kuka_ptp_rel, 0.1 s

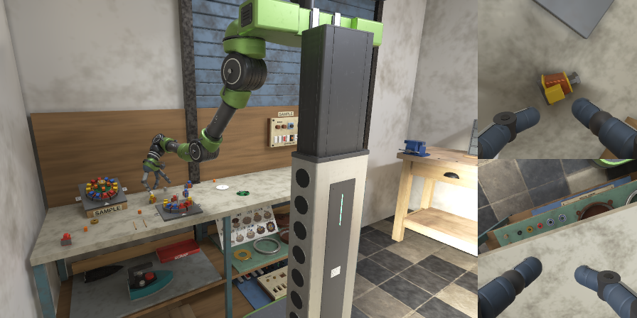R joints 43 -7 138 -35 -106 -137, 268 -478 198, 0 0 -100, 24 97 0, 66, tips 0 -21 146, 12 104 128, -12 21 147. L joints 17 32 63 -45 -104 -87, 580 465 80, -9 6 -99, -48 87 10, 66, tips 0 20 145, 12 -104 128, -12 -21 146. Torso joints 680. Base. Camera -701 689 519, 85 -48 -23, -50 -87 -1

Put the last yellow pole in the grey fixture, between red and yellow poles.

R: GRIP(65.8)
L: PTP_REL {A1 -0.01, A2 0.27, A3 -1.90, A4 0.22, A5 1.16, A6 1.17}
L: GRIP(65.9)
